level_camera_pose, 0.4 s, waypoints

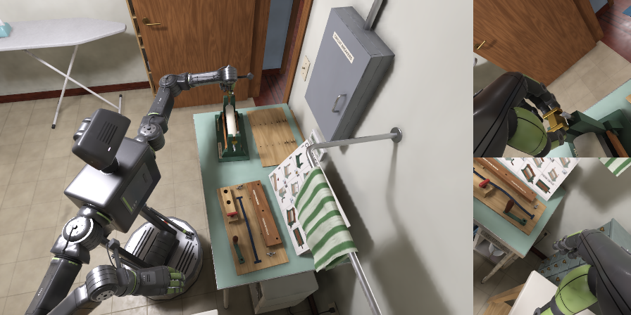R -207 920 180, 1 100 0, 96 -1 26, 96, tips 15 -12 123, 21 106 124, 4 106 125, -13 107 122, -28 104 102. L -8 1000 1150, -1 100 1, 12 1 -99, 26, tips 15 -27 124, 22 -67 126, 4 -68 126, -12 -61 122, -28 -63 110. Base. Camera 1212, 2 81 58, 100 -3 0
R448730295501600500596499526096t500500500i500500500m500500500r500500500l500500500 L498750538499600501512501401026t500500500i500500500m500500500r500500500l500500500 B500500500

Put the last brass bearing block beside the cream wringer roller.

L498752538498600502512502401010t503474491i499516495m500510496
